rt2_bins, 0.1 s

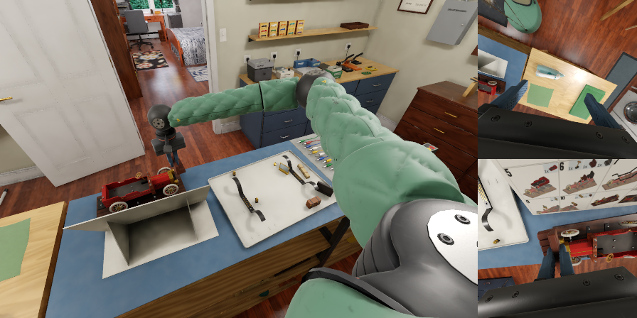R 791 -175 218, -1 0 -100, 6 100 0, 10. L 470 651 655, 0 0 -100, 0 100 0, 110. Base. Head -34 41. Camera 131 -44 790, 62 -42 -66, -56 -83 1

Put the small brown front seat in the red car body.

0 140 147 125 127 127 126 254 128 128 128 128 128 128 0 128 128 128 128 128
